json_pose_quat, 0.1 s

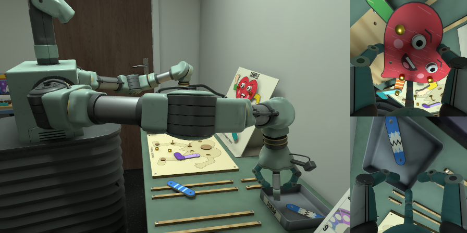R 605 -420 43, 14 -5 -99, -97 19 -15, 40, tips 0 -28 132, 24 14 132, -24 14 133. L 611 288 59, 0 0 -100, 98 -21 0, 119, tips 0 71 147, 58 -29 148, -59 -29 148. Base. Camera 118 -885 477, 33 89 -32, 94 -35 0
{"right": {"position": [0.605, -0.420, 0.043], "rotation": [0.037, -0.635, 0.769, -0.064], "gripper": 0.040, "thumb": [0.000, -0.028, 0.132], "index": [0.024, 0.014, 0.132], "middle": [-0.024, 0.014, 0.133]}, "left": {"position": [0.611, 0.288, 0.059], "rotation": [0.001, -0.778, -0.629, -0.002], "gripper": 0.119, "thumb": [0.000, 0.071, 0.147], "index": [0.058, -0.029, 0.148], "middle": [-0.059, -0.029, 0.148]}, "base": [0.000, 0.000, 0.000]}

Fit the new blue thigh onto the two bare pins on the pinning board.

{"right": {"position": [0.557, -0.389, 0.047], "rotation": [0.031, -0.558, 0.828, -0.045], "gripper": 0.041, "index": [0.025, 0.014, 0.132], "middle": [-0.024, 0.014, 0.132]}, "left": {"rotation": [0.000, -0.778, -0.629, -0.001], "gripper": 0.104, "thumb": [0.001, 0.055, 0.149], "index": [0.043, -0.015, 0.148], "middle": [-0.047, -0.020, 0.149]}}
